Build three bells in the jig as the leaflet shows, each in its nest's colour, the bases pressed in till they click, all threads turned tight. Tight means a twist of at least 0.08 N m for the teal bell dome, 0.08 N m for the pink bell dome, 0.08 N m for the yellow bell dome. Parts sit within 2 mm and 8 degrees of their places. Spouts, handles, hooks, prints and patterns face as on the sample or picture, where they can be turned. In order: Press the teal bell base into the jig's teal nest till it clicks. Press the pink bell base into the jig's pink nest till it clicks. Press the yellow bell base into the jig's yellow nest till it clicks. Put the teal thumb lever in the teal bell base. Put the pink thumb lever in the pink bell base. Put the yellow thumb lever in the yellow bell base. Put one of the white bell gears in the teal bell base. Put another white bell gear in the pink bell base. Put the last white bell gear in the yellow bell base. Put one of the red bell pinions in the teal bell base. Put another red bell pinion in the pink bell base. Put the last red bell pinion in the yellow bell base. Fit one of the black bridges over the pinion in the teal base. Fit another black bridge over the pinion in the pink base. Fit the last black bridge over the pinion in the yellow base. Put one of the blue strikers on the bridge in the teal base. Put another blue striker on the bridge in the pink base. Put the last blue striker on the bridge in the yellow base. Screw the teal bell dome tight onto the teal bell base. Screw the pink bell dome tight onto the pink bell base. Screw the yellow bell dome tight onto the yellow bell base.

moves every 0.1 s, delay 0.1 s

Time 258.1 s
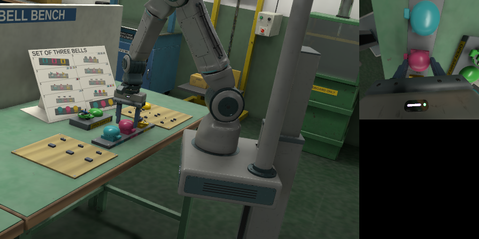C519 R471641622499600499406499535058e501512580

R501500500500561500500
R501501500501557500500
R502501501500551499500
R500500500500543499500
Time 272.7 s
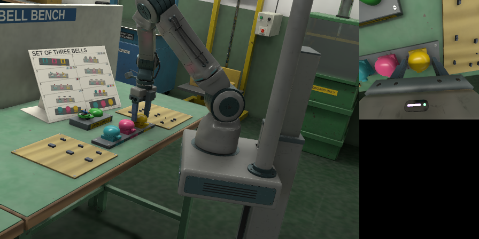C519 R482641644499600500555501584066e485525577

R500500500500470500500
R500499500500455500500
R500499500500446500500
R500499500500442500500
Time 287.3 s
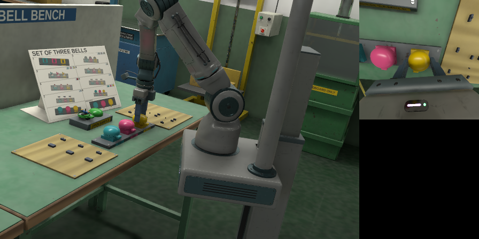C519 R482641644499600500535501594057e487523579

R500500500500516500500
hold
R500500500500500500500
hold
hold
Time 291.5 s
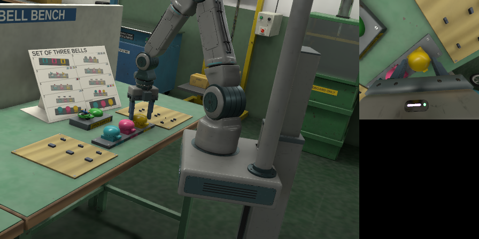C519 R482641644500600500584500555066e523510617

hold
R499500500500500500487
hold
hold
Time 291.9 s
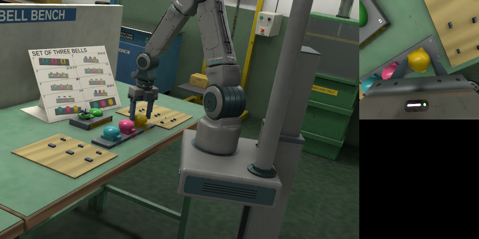C519 R482641644500600500579500561058e523510618

hold
R500500500500504500494
R500500500500519500500
R500500500500536500500
R500500500500549500500
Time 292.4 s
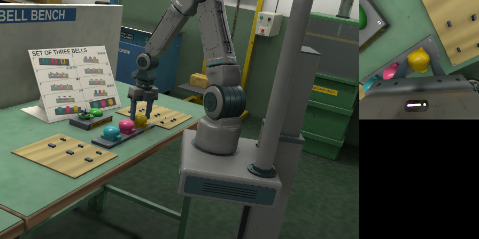C519 R482641644500600500585500553058e523510617

R500500500500556500500
R500500500500559500500
R500500500500559500500
R500500500500559500500
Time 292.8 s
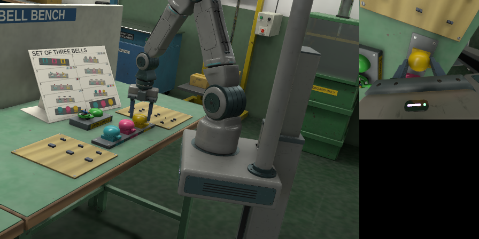C519 R482641644500600501598501482058e519509613

R500500500499559500500
R500500500499560500500
R500500500500559500500e487501485
R500500500500559500500
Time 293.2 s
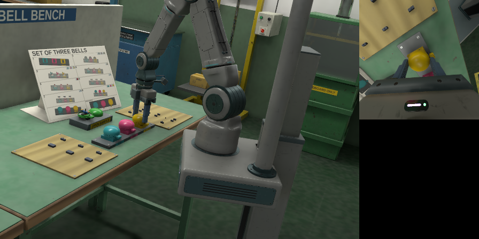C519 R482641644499600500553500415058e515509609

R500500500500559500500
R500500500500560500500
R500500500500560500500
R500500500500559500500
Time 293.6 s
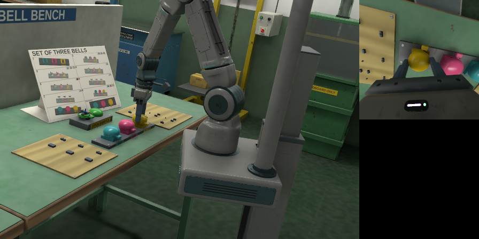C519 R482641644499600500473500404058e510510603

R500500500499559500500
R500500500499559500500
R500500500500559500500
R500500500500559500500
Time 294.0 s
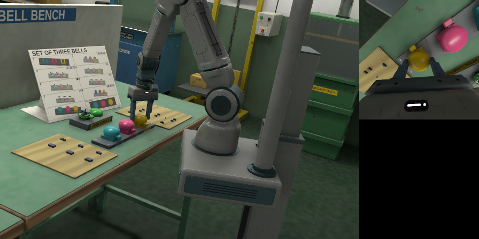C519 R482641644499600500411499455058e505511598

R500500500500560500500
R500500500500560500500
R500500500500560500500
R500501500500560500500e482511481
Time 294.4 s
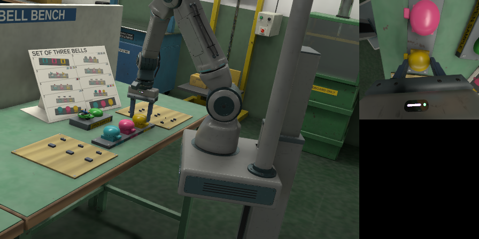C519 R482641644499600500406499535058e499514592

R500501500500561500500
R500501500500561500500
R500500500500561500500
R500501500500555500500
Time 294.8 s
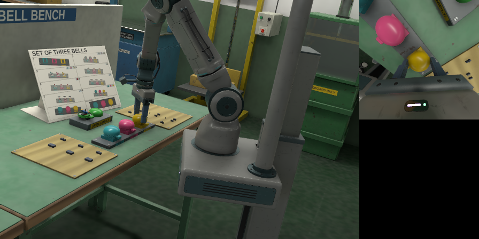C519 R482641644499600500462500592058e492518585

R500501500500547500500
R501501500500539500500
R501500500500534500500
R500500500500528500500
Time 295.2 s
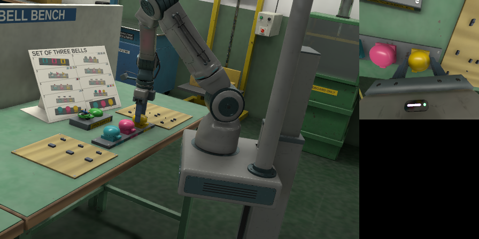C519 R482641644499600500526501596059e486523579

R500500500500521500500
R501500500500513500500
R500500500500507500504
hold
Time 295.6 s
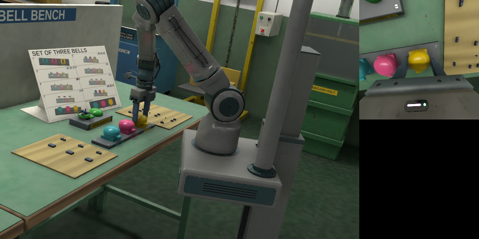C519 R482641644499600500552501585058e484525577

R500501500
hold
hold
hold
R500501500500500500510
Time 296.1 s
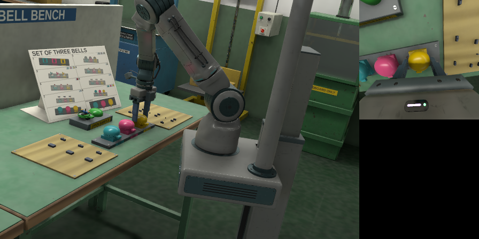C519 R482641644499600500554501584058e484525577

R500501500500500500509
R500500500
hold
hold
hold
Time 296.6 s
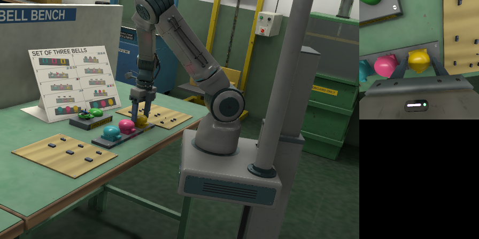C519 R482642644499600500554501584067e484525577

R500493500
R500484500
R500471500e513490486
R501461500
R503454499
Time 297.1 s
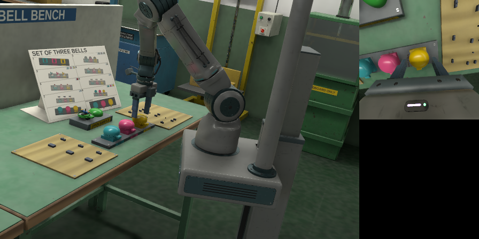C519 R482636644498600500554501584067e487523574

R505453498
R507458497
R510467495
R518480492
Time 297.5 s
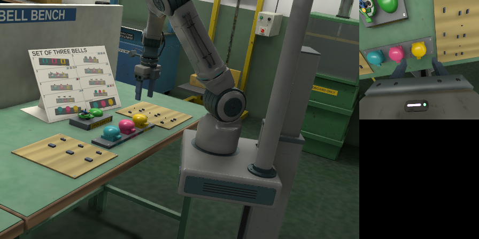C519 R483617643498600500554501584067e497516567

R523490490
R521497491
R515499493
R508500496
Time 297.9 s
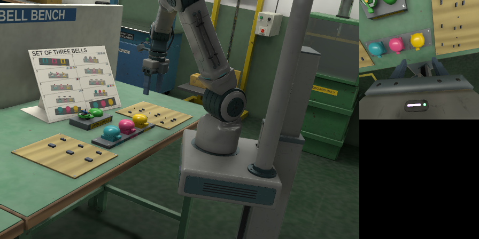C519 R491612639498600499554501584067e505512562

R503500499
hold
hold
R500500500
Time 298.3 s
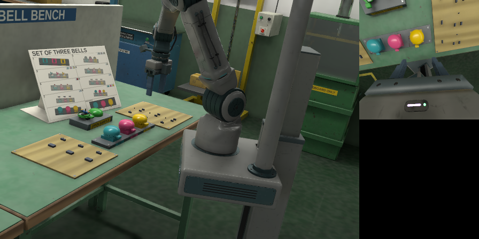C519 R493612638499600499554501584067e506511561

hold
hold
hold
hold
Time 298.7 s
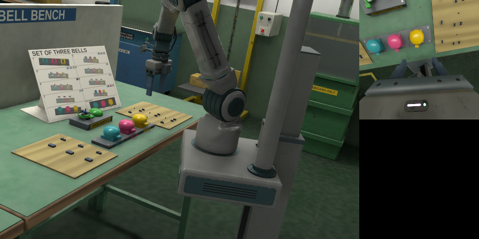C519 R493612638499600499554501584067e506511561

hold
hold
hold
hold
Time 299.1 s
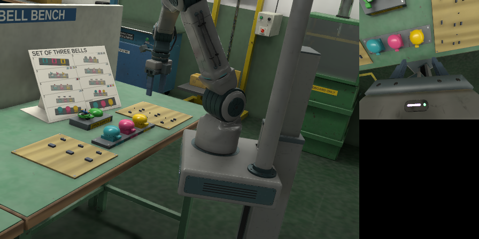C519 R493612638499600499554501584067e506511561

done
